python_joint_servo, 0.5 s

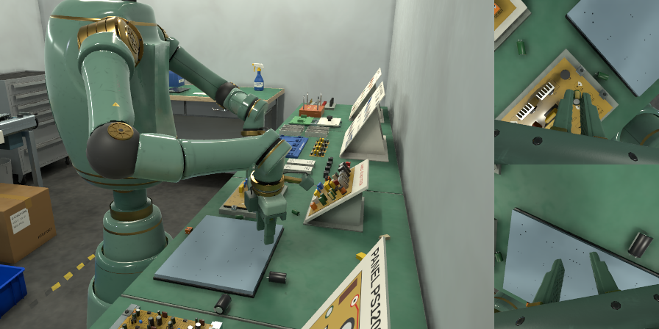R joints 21 61 -33 106 99 -93 40, 377 -338 872, 0 24 -97, 27 -94 -23, 38. L joints 58 7 -81 93 84 -96 34, 370 -79 885, 0 -25 -97, -97 -23 6, 12. Torso joints 389. Base. Camera 297 -1138 1306, 5 95 -32, 100 -5 0
right.servo_j([0.358, 1.072, -0.583, 1.854, 1.728, -1.615, 0.702])
right.gripper.move(0.038)
left.servo_j([1.005, 0.130, -1.418, 1.624, 1.472, -1.678, 0.597])
left.gripper.move(0.012)
torso.move(0.389)
base.move(0.000, 0.000, 0.000)

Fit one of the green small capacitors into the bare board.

right.servo_j([0.393, 1.111, -0.636, 1.736, 1.590, -1.654, 1.195])
left.servo_j([1.089, 0.015, -1.535, 1.471, 1.585, -1.852, 0.135])
left.gripper.move(0.008)
